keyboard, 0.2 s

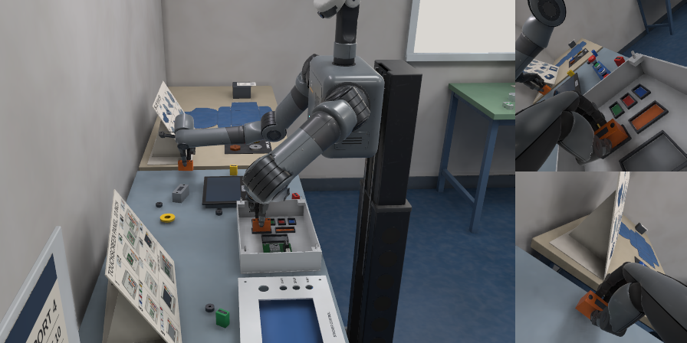R -294 867 2042, -1 100 0, 0 0 100, 17, tips 17 30 123, 25 64 124, 6 64 124, -14 43 56. L 17 880 1571, 2 100 2, 6 2 -100, 16, tips 17 -30 123, 25 -63 124, 6 -63 124, -14 -43 56. Base. Camera 928, 0 41 91, 100 -1 0

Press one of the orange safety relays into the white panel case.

R> x15 L> d1 f8 x15 index 0 1 0
